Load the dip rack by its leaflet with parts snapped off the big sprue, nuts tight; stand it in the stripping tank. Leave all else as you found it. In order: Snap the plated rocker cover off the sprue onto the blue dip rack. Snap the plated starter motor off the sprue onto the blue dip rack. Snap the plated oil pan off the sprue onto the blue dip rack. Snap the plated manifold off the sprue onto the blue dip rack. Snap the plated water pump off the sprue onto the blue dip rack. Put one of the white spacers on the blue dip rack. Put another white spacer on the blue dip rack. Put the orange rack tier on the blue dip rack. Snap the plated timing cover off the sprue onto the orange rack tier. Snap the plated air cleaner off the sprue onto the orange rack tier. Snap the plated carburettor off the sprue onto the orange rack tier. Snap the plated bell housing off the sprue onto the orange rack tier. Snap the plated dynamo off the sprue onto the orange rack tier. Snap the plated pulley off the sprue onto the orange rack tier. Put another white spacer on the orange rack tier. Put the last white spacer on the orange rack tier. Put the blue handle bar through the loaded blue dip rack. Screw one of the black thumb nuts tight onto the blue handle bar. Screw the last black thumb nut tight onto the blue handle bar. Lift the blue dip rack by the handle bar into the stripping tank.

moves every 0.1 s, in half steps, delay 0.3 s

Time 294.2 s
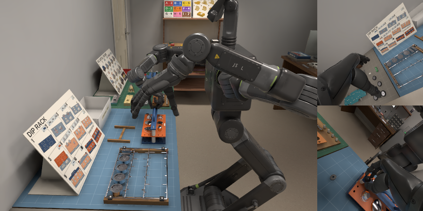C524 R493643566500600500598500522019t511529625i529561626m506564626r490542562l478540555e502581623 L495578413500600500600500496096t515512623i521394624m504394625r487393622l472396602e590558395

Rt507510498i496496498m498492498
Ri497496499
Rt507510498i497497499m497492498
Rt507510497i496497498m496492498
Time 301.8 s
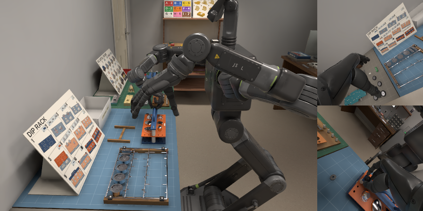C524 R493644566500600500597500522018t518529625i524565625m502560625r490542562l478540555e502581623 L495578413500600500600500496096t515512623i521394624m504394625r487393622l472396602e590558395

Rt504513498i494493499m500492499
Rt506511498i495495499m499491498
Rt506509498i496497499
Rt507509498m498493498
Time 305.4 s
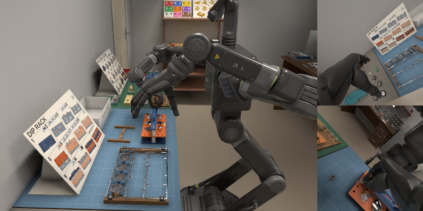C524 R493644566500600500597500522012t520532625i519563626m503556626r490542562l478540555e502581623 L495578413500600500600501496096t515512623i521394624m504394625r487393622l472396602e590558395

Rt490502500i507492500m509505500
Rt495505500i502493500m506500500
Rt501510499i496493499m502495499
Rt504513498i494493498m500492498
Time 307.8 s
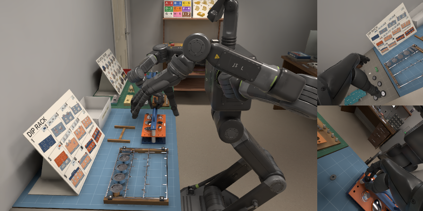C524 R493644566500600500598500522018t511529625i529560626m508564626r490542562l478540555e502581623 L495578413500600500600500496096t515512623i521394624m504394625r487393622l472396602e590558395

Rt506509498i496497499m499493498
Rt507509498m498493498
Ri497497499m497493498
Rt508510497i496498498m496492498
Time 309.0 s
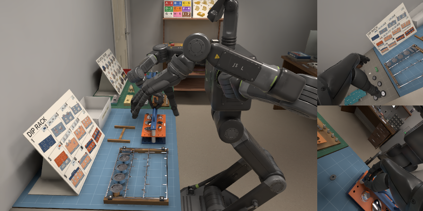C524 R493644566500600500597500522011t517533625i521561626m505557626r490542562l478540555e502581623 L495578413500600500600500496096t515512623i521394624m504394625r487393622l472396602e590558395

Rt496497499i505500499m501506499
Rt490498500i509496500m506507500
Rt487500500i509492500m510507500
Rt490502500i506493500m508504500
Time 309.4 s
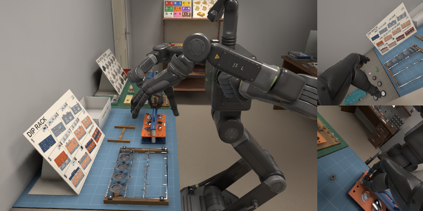C524 R493644566500600500597500522015t521531625i520565626m500557626r490542562l478540555e502581623 L495578413500600500600500496096t515512623i521394624m504394625r487393622l472396602e590558395

Rt497506499i501493499m505499499
Rt502511499i496493499m502494499
Rt505513498i494493499m500491499
Rt506510498i495496499m499492498
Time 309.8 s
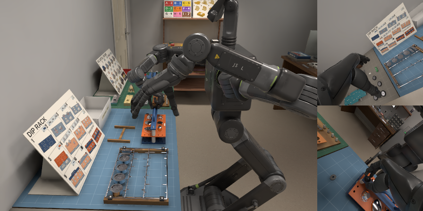C524 R493644566500600500598500522017t509530625i530558626m509565626r490542562l478540555e502581623 L495578413500600500600500496096t515512623i521394624m504394625r487393622l472396602e590558395

Rt506509498i496497499m498493498
Rt507509497i497497498
Rt508510497i497498498m497493498
Rt508510497i496498498m496492498
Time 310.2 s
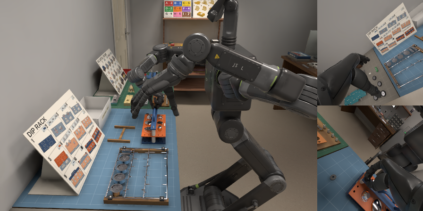C524 R493644566500600500598500522009t509534625i527555626m511562626r490542562l478540555e502581623 L495578413500600500600500496096t515512623i521394624m504394625r487393622l472396602e590558395

Rt508510497i495498498m495491498
Rt508511497i495497498m496491498
Ri495496498m497491498
Rt506512497m498491498
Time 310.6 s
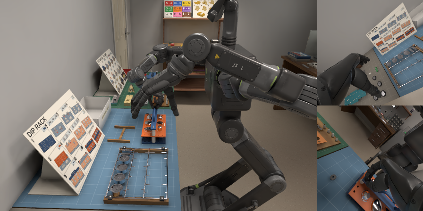C524 R493644566500600500597500522011t512534625i525558625m509561626r490542562l478540555e502581623 L495578413500600500600500496096t515512623i521394624m504394625r487393622l472396602e590558395

Rt503509497i498496498m499494498
Rt504504499i500500499m498498499
Rt505498499i501504500m496501499
Rt505497499i501504500
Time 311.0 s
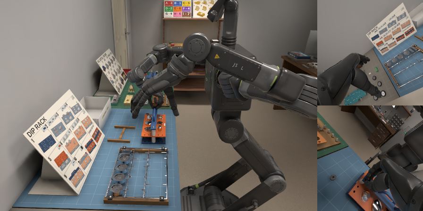C524 R493644566501600500597500522011t516533625i520560625m505558626r490542562l478540555e502581623 L495578413500600500600500496096t515512623i521394624m504394625r487393622l472396602e590558395

Rt502497500i502503500m498503500
Rt497497500i504500500m502504500
Rt494498500i505498500m504505500
Rt499500500i501500500m500499500
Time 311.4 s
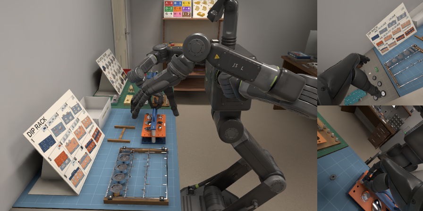C524 R493644566500600500597500522014t520531624i520564625m500557625r490542562l478540555e502581623 L495578413500600500600500496096t515512623i521394624m504394625r487393622l472396602e590558395

Rt501500500m500501500
Rt499499500i499502500m502504500r500500502l501499503
Rt497499500l501498503
Rt497504500i500498500m504496500r500498504l501499504
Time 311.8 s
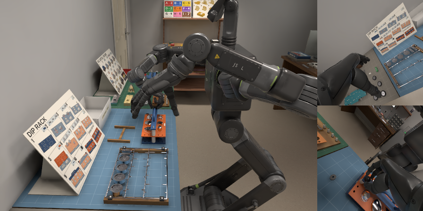C524 R493644566500600500597500522019t517529624i525564625m503562626r490542562l478540555e502581623 L495578413500600500600500496096t515512623i521394624m504394625r487393622l472396602e590558395

R501502502t499506500i500496500m503495500
Rm502495500l500500501
Rt500501500i500496500m500499499
Ri500496500
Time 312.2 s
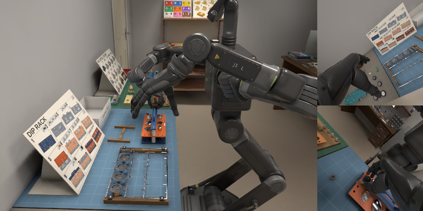C524 R493644566500600500598500522021t515529624i524565625m505564626r490541564l479539558e502581623 L495578413500600500600500496096t515512623i521394624m504394625r487393622l472396602e590558395

Ri500496500
Rt500507498i500498499m500497499
Rt501518494i499494498m500492497r500500498l500501498
Rt502522492i498492497m500490496r500500497l501500497
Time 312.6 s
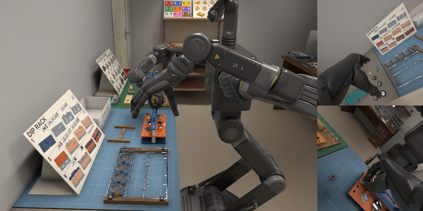C524 R493644566500600500598500522015t515531625i524561625m506561625r490540566l479539560e502581623 L495578413500600500600500496096t515512623i521394624m504394625r487393622l472396602e590558395

hold
Rr500500497l501500497
Rt501520493i499491497m499490496r500500497
R501500502500508500500t501521493l500500498
R501500502500520500500t501522492r500500497l500500498
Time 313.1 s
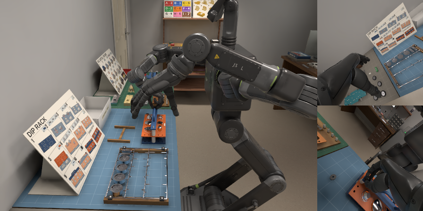C524 R493644566500600500598500522011t516533624i524560625m506559625r490540564l479539557e502581623 L495578413500600500600500496096t515512623i521394624m504394625r487393622l472396602e590558395

R501500502500528500500l500500498e506494513
R501500502500530500500t502525490i497489496m500489495r500500497l500501498
R501500502500532500500t503527489i497488495m500488494r499501498l500501498
R501500502500532500500
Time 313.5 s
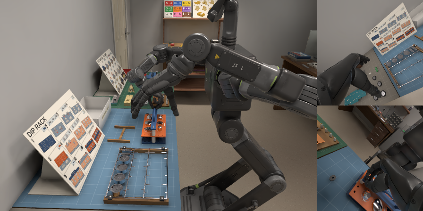C524 R493644566500600500599500517010t515534624i524559625m506559625r491540561l479539555e502582624 L495578413500600500600500496096t515512623i521394624m504394625r487393622l472396602e590558395

R501500502500532500500t505527489r500501499l500501499
R501500502500532500500t506527489r500501499l500501499
R500500500498532501500
R500498500499532503500
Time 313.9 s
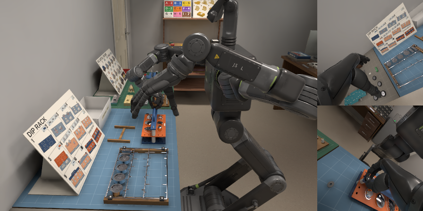C524 R493644566501600500600499496010t513534624i524558625m506559625r490540558l479540552e504581627 L495578413500600500600500496096t515512623i521394624m504394625r487393622l472396602e590558395

R500498500501528502500t509527489m499486493r500501499
R500498500500520500500
R500500500500514500500
R500500500500500500500t510527489r499502499
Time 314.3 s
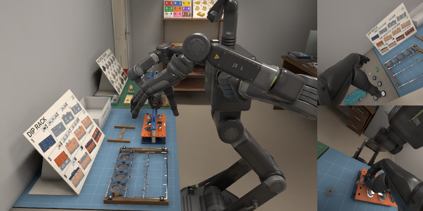C524 R493644566500600500597500475009t511534624i524558624m506560625r490541557l478541551e507582632 L495578413500600500600500496096t515512623i521394624m504394625r487393622l472396602e590558395

hold
R499498503
Rt511527489
hold
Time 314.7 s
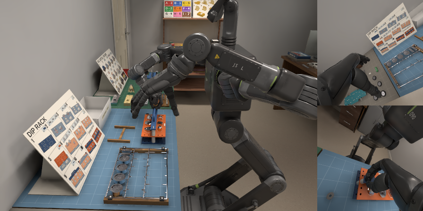C524 R493644566500600500594500466009t511535624i524558624m506560625r490542556l478541551e509582633 L495578413500600500600501496096t515512623i521394624m504394625r487393622l472396602e590558395

Rt510524490i498490496m499487493
Rt504511497i499495499m500494498
Rt499500500i499500500m501500500
Rt500499500i500501500m500501500
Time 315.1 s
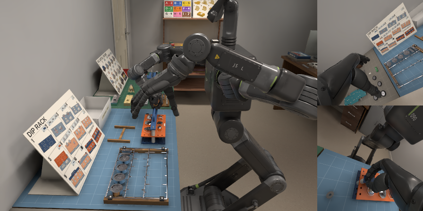C524 R493644566500600500595500468009t512535624i524558624m506560625r490543556l478541551e508582633 L495578413500600500600500496096t515512623i521394624m504394625r487393622l472396602e590558395

Rt500498500i500502500m500501500
Rt501498500i500502500m500502500
Rt501496500i500504500m500504500
Rt502492500i500509500m500508499r500498504l500500503
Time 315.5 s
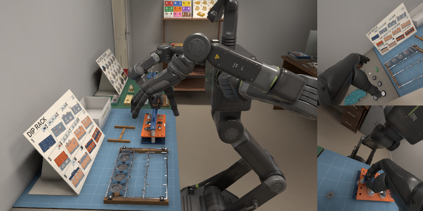C524 R493644566500600500595500468014t511532624i524560625m506562626r490543556l478541551e508582633 L495578413500600500600500496096t515512623i521394624m504394625r487393622l472396602e590558395

Rt502494500i499510500r500499503l500499503
Rt502496500i499505500m500503500r500498507l501498506
Rr500499504
Rr500500504l500500503
Rt501500500r500500502l500500502
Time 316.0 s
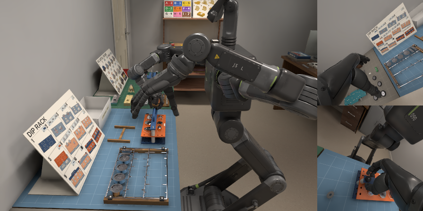C524 R493644566500600501595500468027t513526624i524568625m506569625r490542558l478541553e508582633 L495578413500600500600500496096t515512623i521394624m504394625r487393622l472396602e590558395

Rr500500502l500500502
Rt501500500r500500502
Rr500500502
Rr500499501
R501492502
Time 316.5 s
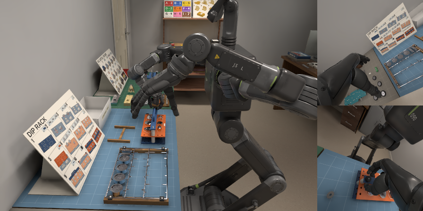C524 R493644566500600501595500468029t515525624i523569625m506569625r490541564l478539559e508582633 L495578413500600500600500496096t515512623i521394624m504394625r487393622l472396602e590558395

R500484504r500499501
R501476511500504500500
R502480519500512500500
R508496534500522500500
R509516547500532500500
